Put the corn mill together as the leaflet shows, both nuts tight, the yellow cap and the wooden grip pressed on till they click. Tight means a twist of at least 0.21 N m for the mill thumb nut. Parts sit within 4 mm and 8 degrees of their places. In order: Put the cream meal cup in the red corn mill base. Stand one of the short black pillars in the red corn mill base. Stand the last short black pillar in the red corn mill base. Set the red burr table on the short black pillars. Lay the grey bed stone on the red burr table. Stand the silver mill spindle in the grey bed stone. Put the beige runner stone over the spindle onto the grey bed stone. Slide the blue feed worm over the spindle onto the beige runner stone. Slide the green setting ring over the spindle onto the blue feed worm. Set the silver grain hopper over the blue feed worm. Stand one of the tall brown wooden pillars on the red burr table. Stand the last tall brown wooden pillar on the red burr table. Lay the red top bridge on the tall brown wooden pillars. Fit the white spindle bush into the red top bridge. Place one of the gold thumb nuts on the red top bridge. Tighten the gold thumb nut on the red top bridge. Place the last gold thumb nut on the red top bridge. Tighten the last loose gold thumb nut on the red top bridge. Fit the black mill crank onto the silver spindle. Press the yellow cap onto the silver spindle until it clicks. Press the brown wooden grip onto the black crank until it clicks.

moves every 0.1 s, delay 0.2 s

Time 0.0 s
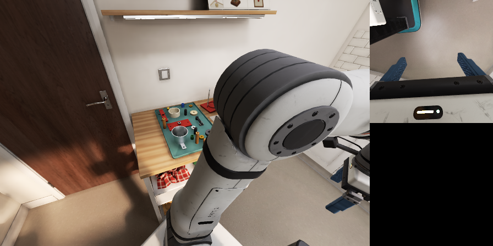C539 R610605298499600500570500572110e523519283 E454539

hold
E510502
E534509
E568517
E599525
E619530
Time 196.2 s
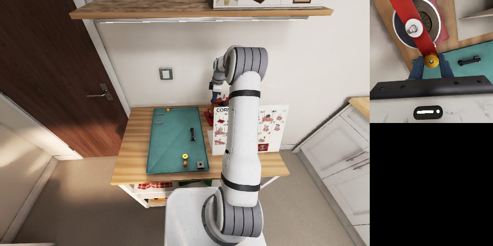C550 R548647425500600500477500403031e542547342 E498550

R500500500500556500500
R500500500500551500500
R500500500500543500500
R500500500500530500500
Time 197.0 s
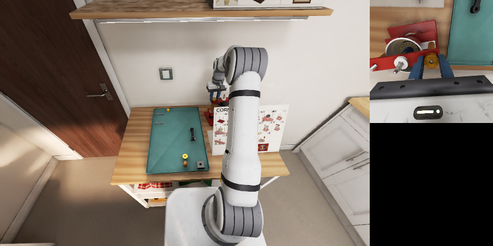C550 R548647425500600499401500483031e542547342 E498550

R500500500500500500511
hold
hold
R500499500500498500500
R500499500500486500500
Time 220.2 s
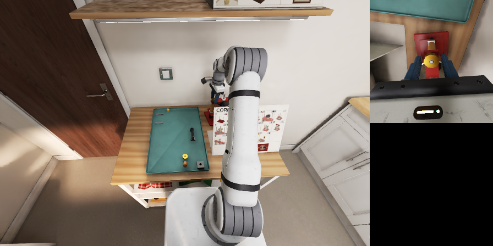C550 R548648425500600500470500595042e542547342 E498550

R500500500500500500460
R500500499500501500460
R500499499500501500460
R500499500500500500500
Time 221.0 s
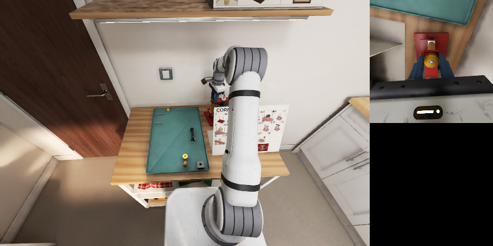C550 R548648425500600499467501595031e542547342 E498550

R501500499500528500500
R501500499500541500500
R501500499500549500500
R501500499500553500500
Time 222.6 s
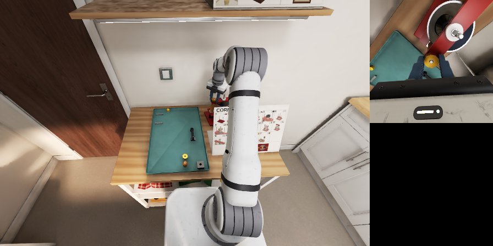C550 R548648425500600500577500436031e542547342 E498550

R500500499500552500500
R500500499500546500500
R500500499500538500500
R500500499500532500500
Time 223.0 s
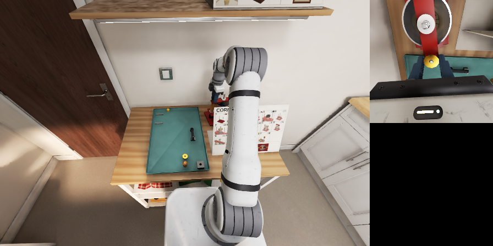C550 R548648425500600500512500401031e542547342 E498550

R500500499500529500500
R500500499500528500500
R500500499500526500500
R500500499500517500500
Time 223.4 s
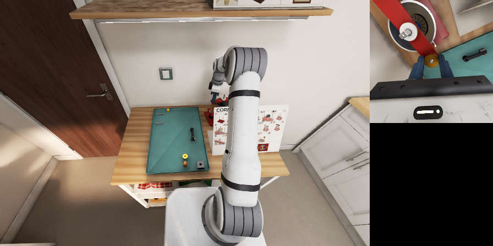C550 R548648425500600500466500406030e542547342 E498550

hold
hold
R500500499500502500515
R500500499500501500514
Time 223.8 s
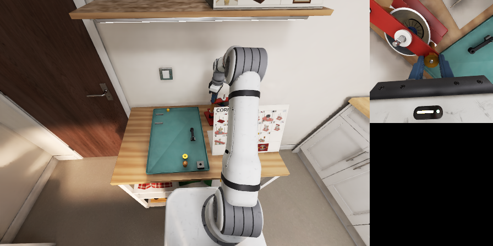C550 R548648425500600500449500414030e542547342 E498550

hold
hold
hold
hold
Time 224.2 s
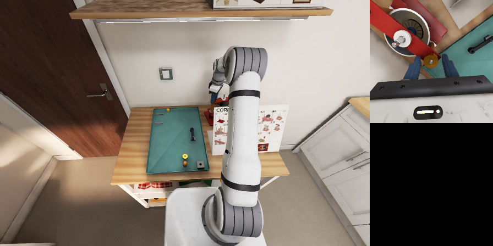C550 R548648425500600500448500414044e542547342 E498550

R499487498500499501500
R496476494500496501506
R491474486501490501500
R487480479501485502500
R484484476501482503500
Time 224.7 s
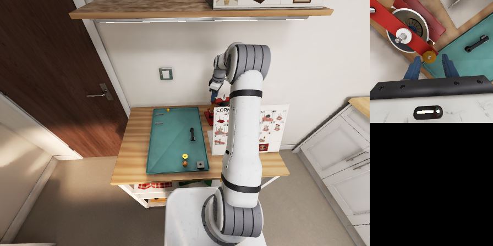C550 R546642423499600500452500412044e541545340 E498550

R484487475501481504500
R483489474501481504500
R484489474500481503500
R484489474500481503500
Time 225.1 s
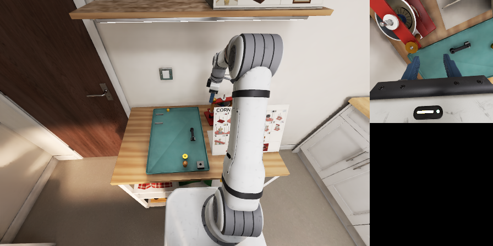C550 R540636413495600501477500403050e540536331 E498550

R484489474500482503500
R483492474499482504500
R484496474499481504500
R484503474499481503500
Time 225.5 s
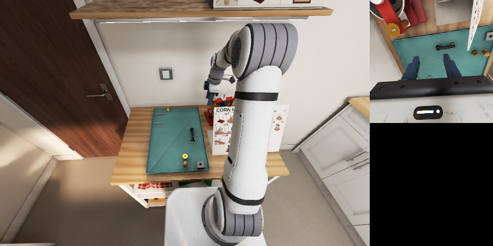C550 R533631402490600500504500400050e538529322 E498550

R484508473499482503500
R483514473498482503500
R484518473498481503500
R485521474498481503500
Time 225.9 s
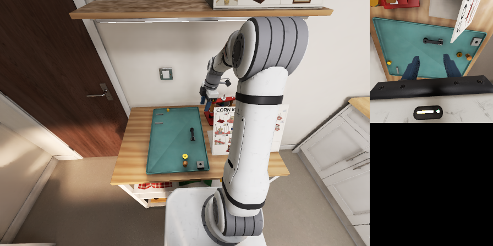C550 R526633391486599495531500405050e536525316 E498550

R484523473498481504500
R484525473498481503500
R485527473498482503500
R485529474498482503500
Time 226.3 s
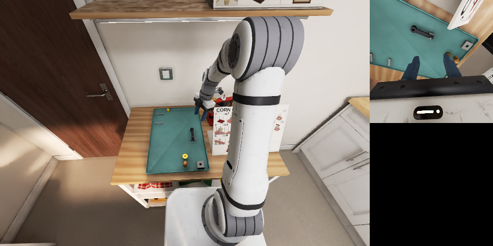C550 R519642379484598488556499417050e534525315 E498550

R485530473498481503500
R485531473497481502500
R485530473497482502500
R485530473497482502500
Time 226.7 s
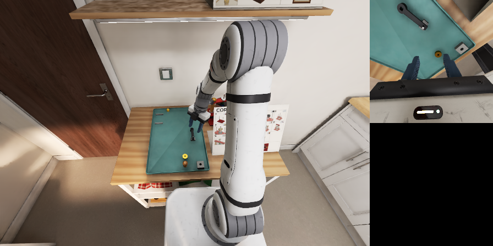C550 R513655368484597481577500436050e530527318 E498550

R485530473497481502500
R486531473497481501500
R486531474497482501500
R487529475497483501500
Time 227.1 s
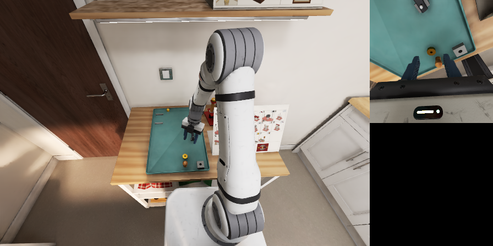C550 R507668357488595473591500459050e525532324 E498550

R488528477497484501500
R491524484498489501500
R495519491499494500500
R499510496500497500500
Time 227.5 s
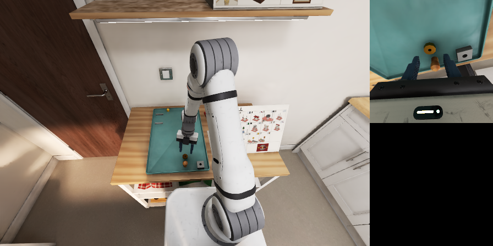C550 R501680346495594466598499483050e517539331 E498550

hold
R500500500
hold
hold
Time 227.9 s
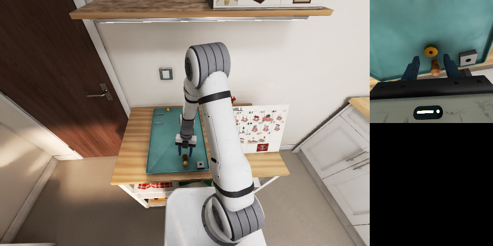C550 R501684345496594466599500487050e514542334 E498550

hold
R500507500
R500514500
R500516500
R500512500
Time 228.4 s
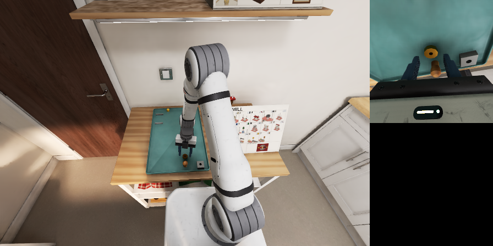C550 R501686345496594466599500486050e514543335 E498550

R500506499
hold
hold
R500500500500500500460
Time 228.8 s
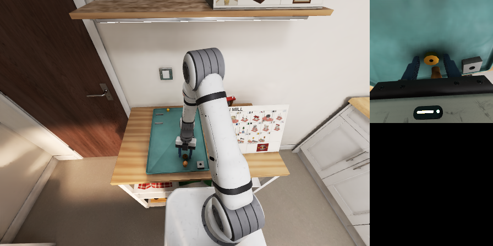C550 R501690345496594466599500486050e512547338 E498550

R500500500500500500460
R500500500500500500460
R501499500500500500460
R501499500500500500462
R500500500
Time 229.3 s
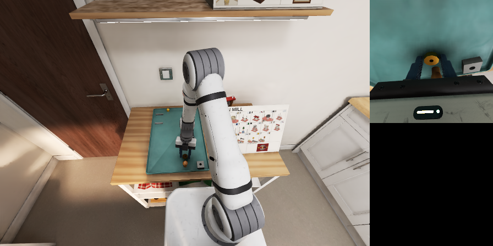C550 R501690345496594466599500486033e512547338 E498550

hold
hold
hold
R503490507500497500500
R506480515500494500500
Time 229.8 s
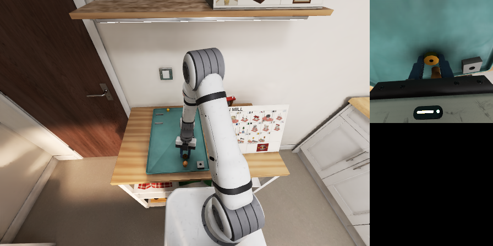C550 R501690345496594466599500486031e512547338 E498550

R511474527500490500500
R515472536500485500500
R518472542500483500500
R520472544500482500500
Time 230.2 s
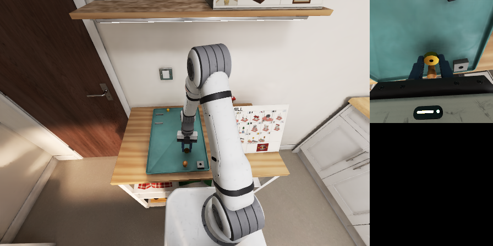C550 R504682353499594466600500498031e515543336 E498550

R522472543500482499500
R523472542500482499500
R525472541500481500500
R526472541500481500500
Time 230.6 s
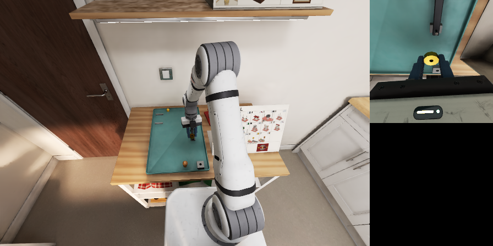C550 R513670371508594466597500524031e520542335 E498550

R528471540500481499500
R529471538500481499500
R531471537500481500500
R533471536501482500500
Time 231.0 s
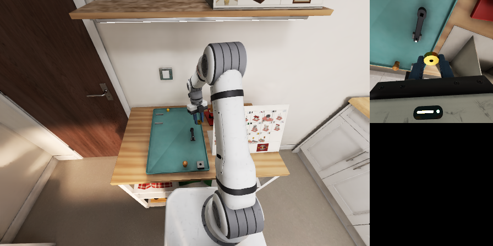C550 R524658389517594469587500550031e525542337 E498550

R534472535501482500500
R535472534500481499500
R536473533500481499500
R537474532500481500500
